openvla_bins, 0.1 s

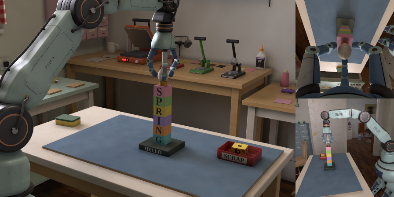R 55 -86 1420, -1 96 27, -85 13 -51, 46, tips 0 -31 146, 27 15 146, -27 15 146. Base. Camera 586, 1 -96 -27

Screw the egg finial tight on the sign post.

128 128 128 128 128 128 82 128 128 128 128 128 128 128 128 128 128 128 128
